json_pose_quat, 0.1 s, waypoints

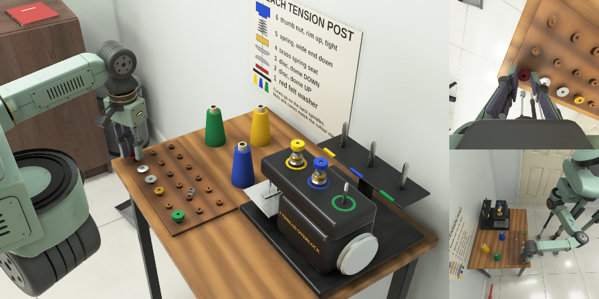R 491 416 34, 0 0 -100, 43 -90 0, 23. Base. Camera 220 -506 715, 40 70 -59, 85 -52 -3
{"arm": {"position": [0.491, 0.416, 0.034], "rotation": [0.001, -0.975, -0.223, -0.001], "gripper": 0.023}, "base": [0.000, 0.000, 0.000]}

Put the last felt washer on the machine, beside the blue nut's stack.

{"arm": {"position": [0.498, 0.399, 0.067], "rotation": [0.000, -0.976, -0.217, 0.000], "gripper": 0.017}}
